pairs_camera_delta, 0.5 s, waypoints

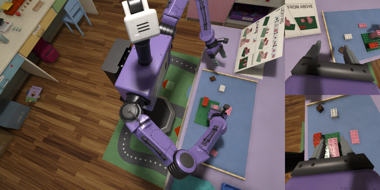R 473 81 978, 35 -40 85, 92 30 -25, 48. L 528 -235 1031, 61 67 42, -65 73 -20, 72. Base. Camera 1077, -13 -37 -92

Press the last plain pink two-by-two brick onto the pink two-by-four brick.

R: position x=-22 y=+60 z=-61 rotation rx=+1.9 ry=+5.9 rz=+14.6 | L: position x=+0 y=+0 z=+0 rotation rx=+0.0 ry=-0.2 rz=-0.5 | base forward=+0 left=+0 turn_left=+0.0
